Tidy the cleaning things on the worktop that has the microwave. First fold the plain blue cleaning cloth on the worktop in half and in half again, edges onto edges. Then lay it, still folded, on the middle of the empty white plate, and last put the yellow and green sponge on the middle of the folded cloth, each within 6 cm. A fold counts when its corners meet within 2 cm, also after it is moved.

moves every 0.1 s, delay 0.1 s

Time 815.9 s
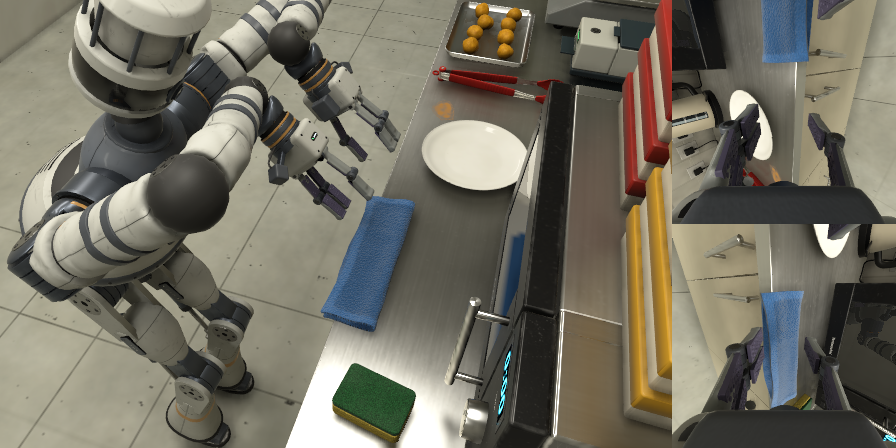C548 R508662413572565474561424479054e459609363 L518659442563574478430567524064e485626521

R509527520499499494500e510513527 L514490533500500500500
R505533508499499494500e510515517 L513489532
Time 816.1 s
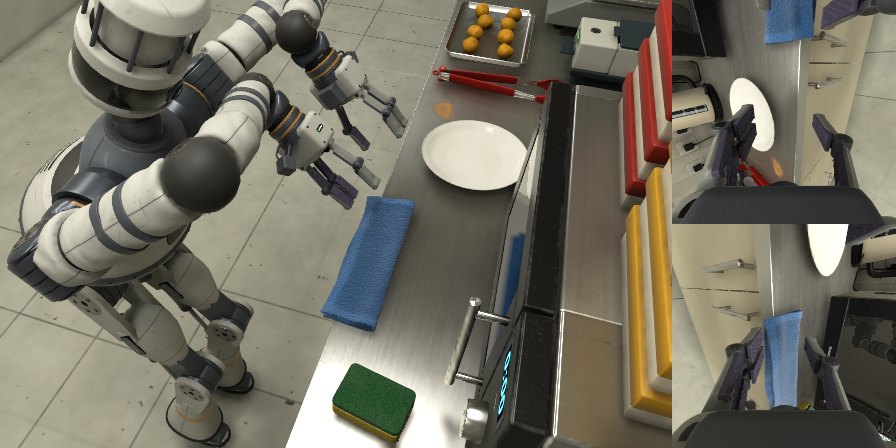C548 R510667418574562473558421480054e461611369 L521657449563575477430567524075e481631527

R502525501 L508493521
L503497508
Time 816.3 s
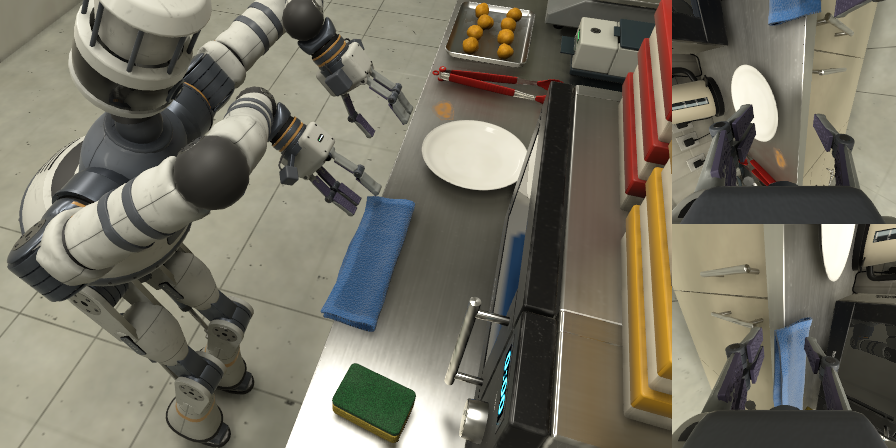C548 R510673419576559473556419480054e463614371 L523655454563574478430567524075e478633530

R500502500500499500500
hold
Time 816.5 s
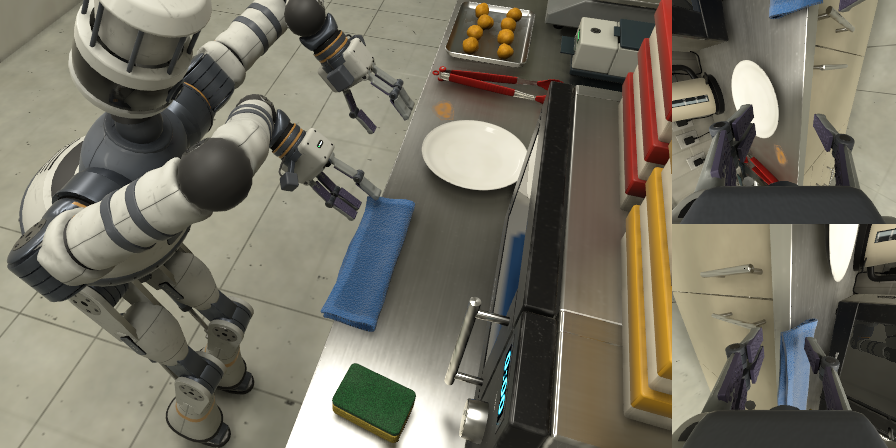C548 R510673419576559474556419481054e463614371 L523655454563574478430567524075e478633530

hold
R508500497
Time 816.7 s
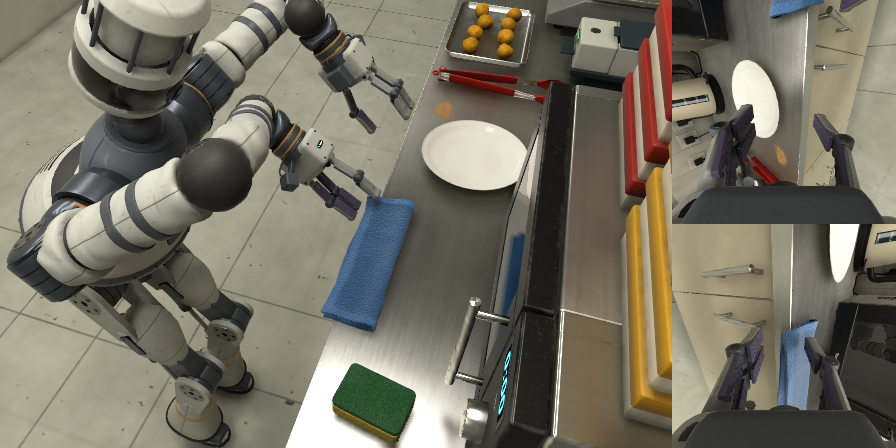C548 R510673419576559474556419481054e463614371 L523655454563574478430567524075e478633530

R515501494
R520501493
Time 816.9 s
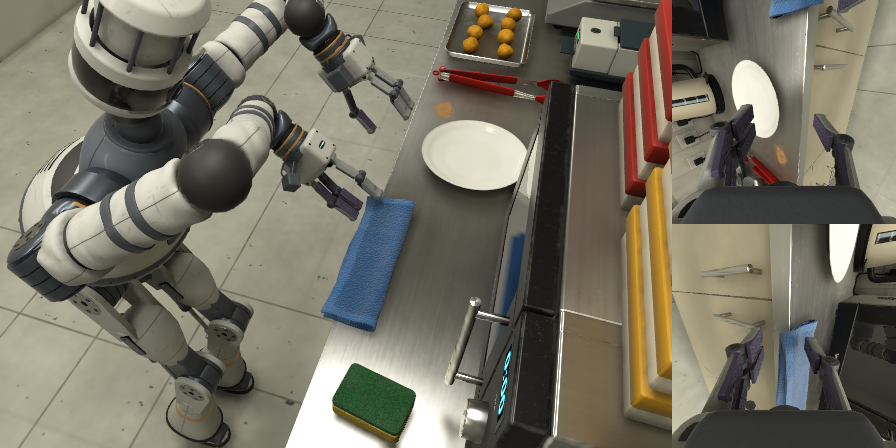C548 R513673418576559474556419481054e463614370 L523655454563574478430567524075e479633530

R517500494500500500474
R508494497
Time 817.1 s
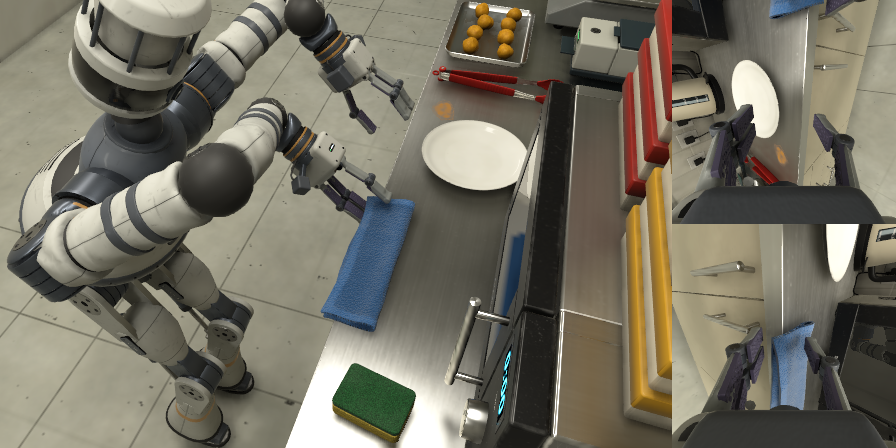C548 R517673416576559474556419481054e463615369 L523655454563574478430567524075e479633530

R498488500500500500460
R495489502500500499460
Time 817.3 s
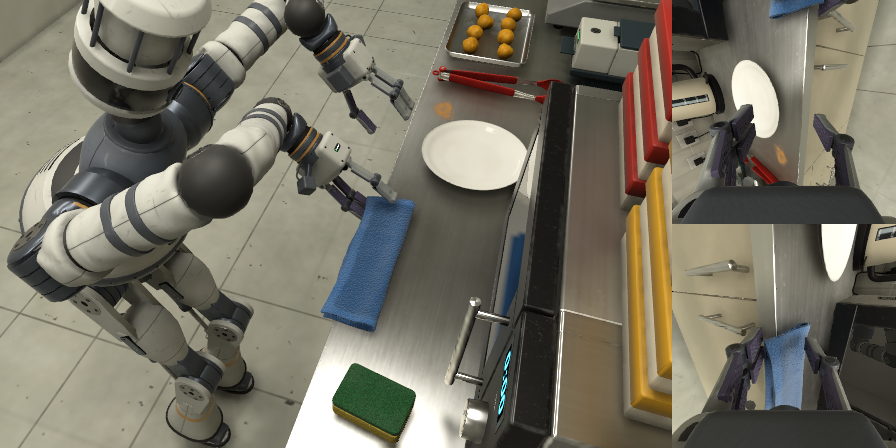C548 R517671416576559474556419481054e463614369 L523655454563574478430567524075e479633530

R497495501500500499460
R500500500500500500460
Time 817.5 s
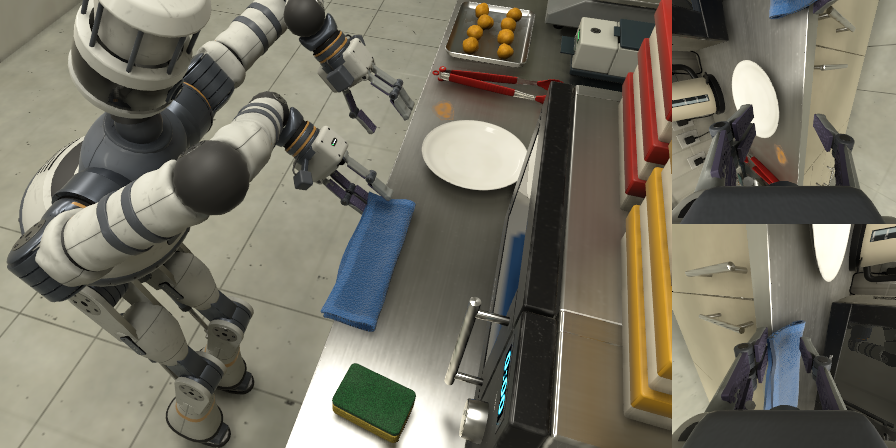C548 R516670417577559474555419481017e462613369 L523655454563574478430567524075e479633530

R500500500
hold
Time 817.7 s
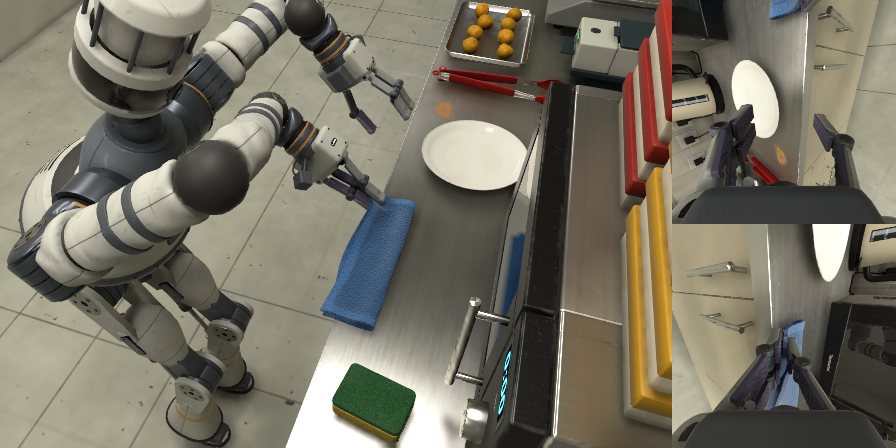C548 R516670416576559474556419481005e462613369 L523655454563574478430567524075e479633530

R500498500502502499500
R502492498511509492500e501502497
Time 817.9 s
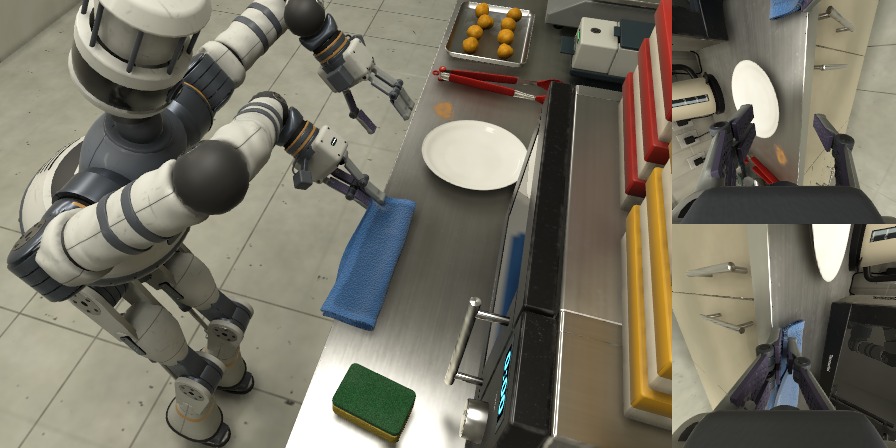C548 R516670417576559474555419480005e462613369 L523655454563574478430567524075e479633530

R503484495522517484500e501502495
R502480491529521479500e501502492
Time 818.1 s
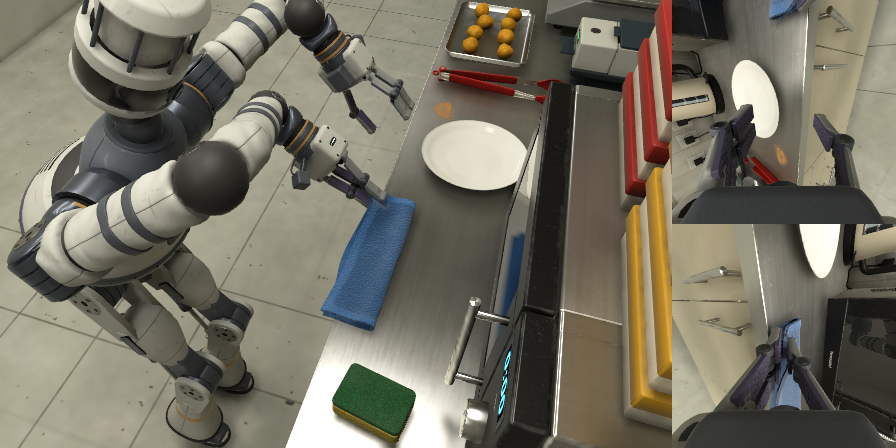C548 R516667416579555473545418464005e462613368 L523655454563574478430567524075e479633530

R501479488531522478500e500500491
R500480484532521478500e500501487
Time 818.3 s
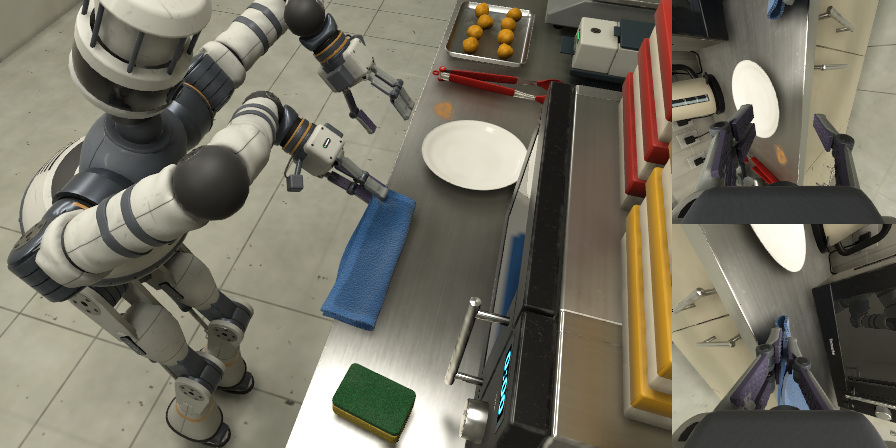C548 R516663413583548472526423442005e462613366 L523655454563574478430567524075e479633530

R498482481531519478500e500502484
R497483477532517478500e495496483
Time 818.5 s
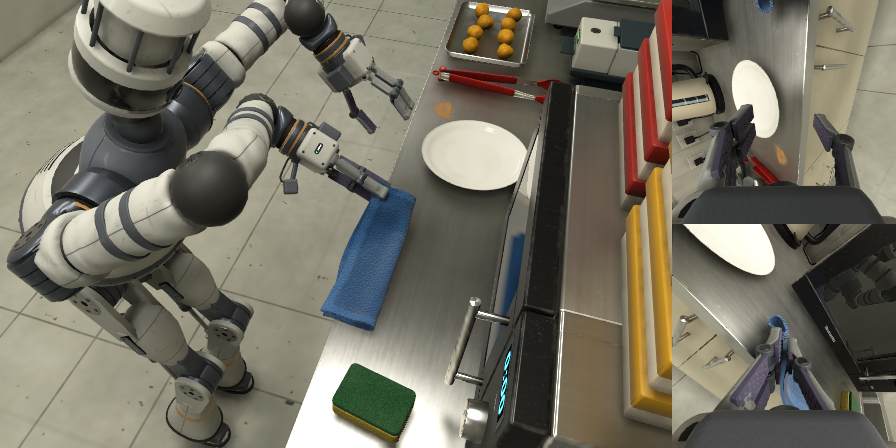C548 R516659410586542471507434425005e462613363 L523655454563574478430567524075e479633530

R496484474532516478500e493493482 L500500500
R494485472533514479500e490490480
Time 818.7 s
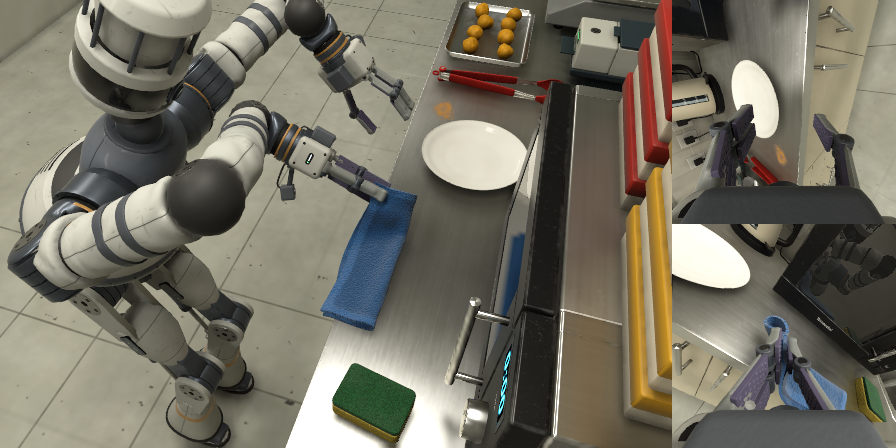C548 R515656405589535470490452413005e461612359 L523655454563574478430567524075e479633530

R493488470533513480500e490493477
R492491467533513483500e490496472
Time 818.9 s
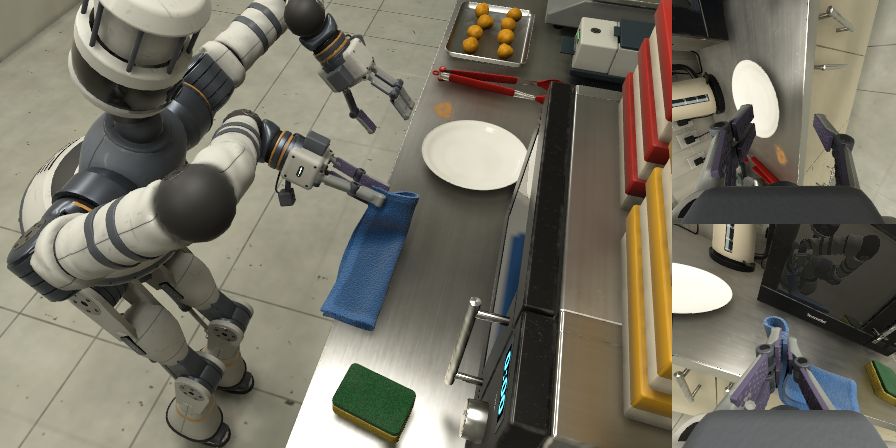C548 R514653399591529470477475406005e458610354 L523655454563574478430567524075e478633530

R491493466534512487500e487497469
R490493466534511489500e487501465
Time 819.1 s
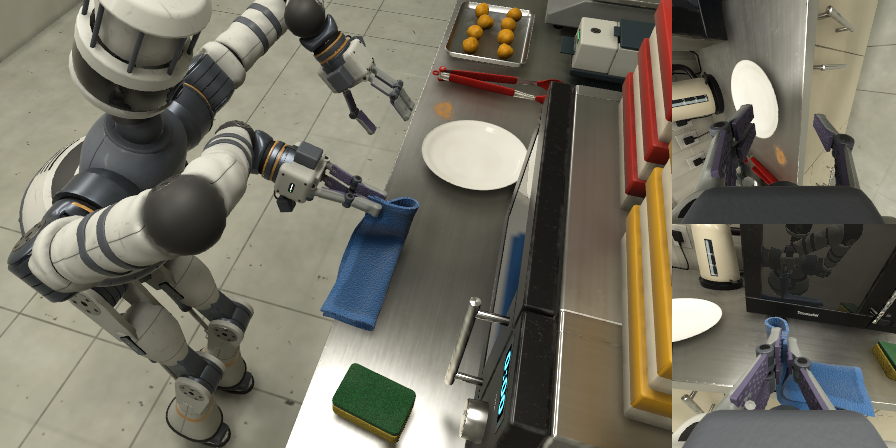C548 R512652393591527469468499405005e456610348 L523655454563574478430567524075e478633530

R490497466533511490500e489508463
R490501466533511491500
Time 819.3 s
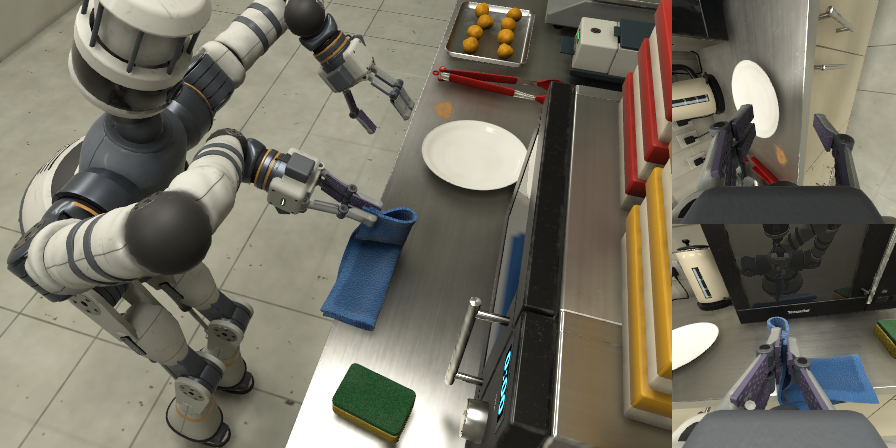C548 R510651386591528469463522410005e454611341 L523655454563574478430567524075e478633530

R489504467533512494500
R489506469534512501500
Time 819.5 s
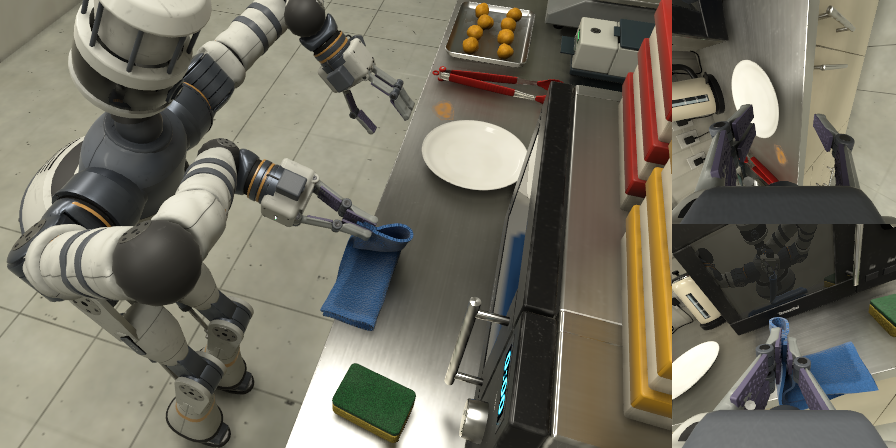C548 R508652380590530469458543420005e451614333 L523655454563574478430567524075e478633530

R489508470535513507500
R490511472535514509500
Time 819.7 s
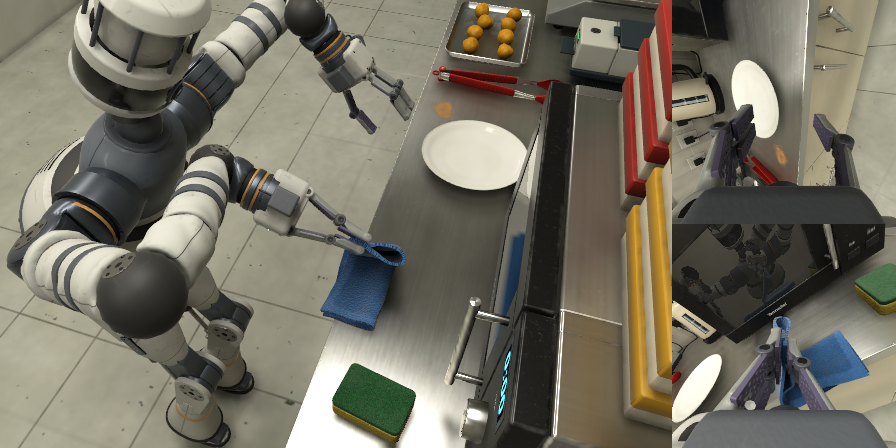C548 R505654372585544471448561440005e447618325 L523655454563574478430567524075e478633530

R490513475532516507500
R490515478530517506500e487522477
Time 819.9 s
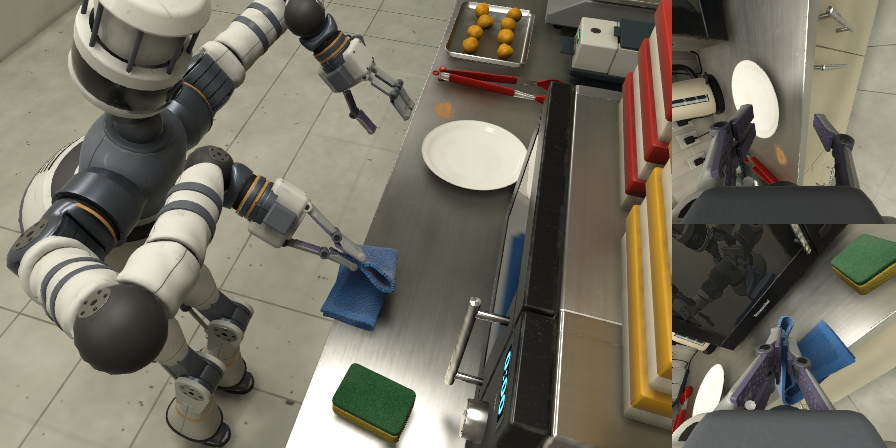C548 R503656368580553472440570461005e443622319 L523655454563574478430567524075e478633530

R491516482527517505500e489519481
R493515486523515503500e491516486
